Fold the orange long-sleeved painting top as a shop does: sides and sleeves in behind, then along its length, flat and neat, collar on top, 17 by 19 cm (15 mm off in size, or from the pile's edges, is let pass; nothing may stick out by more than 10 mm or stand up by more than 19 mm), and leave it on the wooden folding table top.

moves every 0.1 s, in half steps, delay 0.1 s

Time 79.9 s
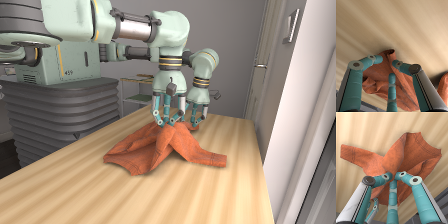C518 R503543360500600500411500546004t500493646i509508647m492508647e442483325 L529560405490599504577510437025t500504644i525486647m475486647e502495465

Li490506500m510506500
Li488507498m512507498
Li488507497m512507497
Li488507496m512507496
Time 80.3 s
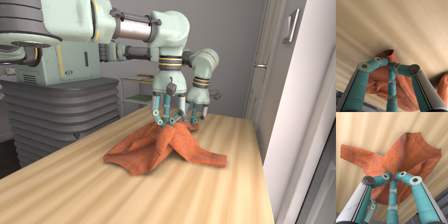C518 R503543360500600500411500546004t500493646i509508647m492508647e442483325 L529560405490599504577510437005t500501643i513493646m487492646e502495465

Li488507495m512507495
hold
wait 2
R495498503500498500500 L496496502500500497500
R491500505500496500500 L496494505498498496500
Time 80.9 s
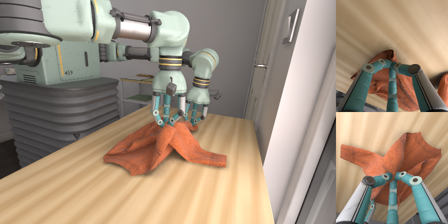C518 R503543360500600500411500546004t500493646i509508647m492508647e442483325 L529560405490599504577510437002t500503643i509495646m487495647e502495465

R487502507500492500500 L494494508496498492500
R482502509500492500500 L492492509495496491500
R481504511500490500500 L491494511494496488500
R480506512500490500500 L493494512494496488500
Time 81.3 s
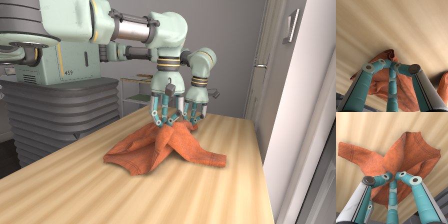C518 R501543361500600500409500542004t500493646i509508647m492508647e441483324 L529559406495600502578506438002t500503643i509495646m487495647e503495470

R481508511500488500500 L493494512493496487500
R478510511500488500500 L490494512493494487500
R478512511500486500500 L490496512493494484500
R478514511500486500500 L487496513493494484500
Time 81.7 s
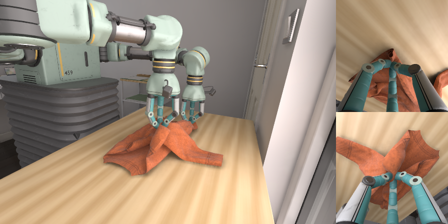C518 R498545362500600500407500536004t500493646i509508647m492508647e440485323 L528559407503600498580497440002t500503643i509495646m487495647e504496476

R480516512500486500500 L487498513493494484500
R481518511500486500500 L487498513491494485500
R481520511500486500500 L487500513491494485500
R482522509500486500500 L488500511491496485500
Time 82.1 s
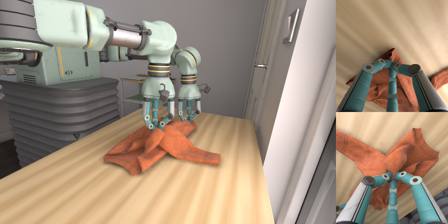C518 R495549364500600500404500528004t500493646i508508647m492508647e439486322 L526559409513599494581486444002t500503644i509495646m487495647e504497483

R484522507500486500500 L488500511491496485500
R485522506500488500500 L488502511491496485500
R486520504500490500500 L488502511493496487500
R488520506500490500500 L487504510494496488500
